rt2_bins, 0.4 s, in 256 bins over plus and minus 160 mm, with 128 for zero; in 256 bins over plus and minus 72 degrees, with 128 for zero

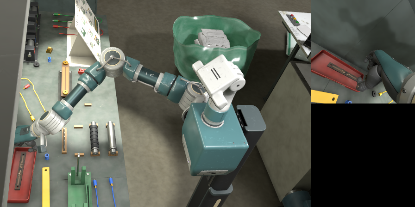R 711 -141 138, 8 -8 -99, 99 -9 9, 36, tips 15 12 114, 15 83 116, 7 44 74, -10 40 66, -22 39 59. Base. Camera 540 753 1389, -24 -66 -72, -97 15 18

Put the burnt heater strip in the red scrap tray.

0 101 128 155 150 98 107 111 129 122 132 128 132 130 128 128 128 128 128 128 128 128 128 128 128 128
